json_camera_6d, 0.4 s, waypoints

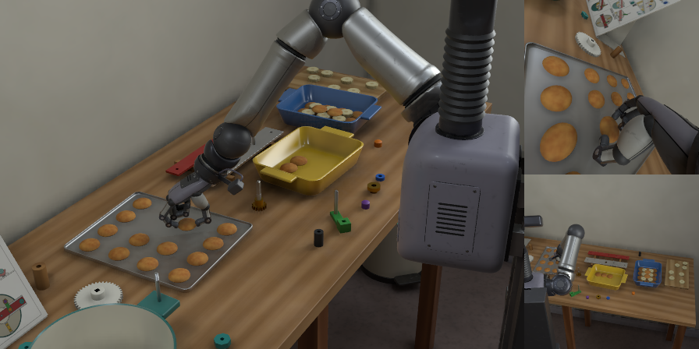R -145 102 1449, 3 87 49, -99 8 -9, 19, tips 14 17 90, 14 60 91, 6 36 57, -8 35 51. Base. Camera 822, -3 -87 -49
{"arm": {"position": [-0.145, 0.102, 1.449], "rotation": [0.118, 0.488, -0.865, -0.993, 0.082, -0.090], "gripper": 0.019, "thumb": [0.014, 0.017, 0.090], "index": [0.014, 0.060, 0.091], "middle": [0.006, 0.036, 0.057], "ring": [-0.008, 0.035, 0.051]}, "base": [0.000, 0.000, 0.000]}

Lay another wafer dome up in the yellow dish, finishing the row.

{"arm": {"position": [-0.117, 0.016, 1.443], "rotation": [0.116, 0.488, -0.865, -0.993, 0.081, -0.088], "gripper": 0.016, "thumb": [0.014, 0.018, 0.089], "index": [0.014, 0.058, 0.091], "middle": [0.006, 0.036, 0.057], "ring": [-0.008, 0.035, 0.050]}, "base": [0.000, 0.000, 0.000]}
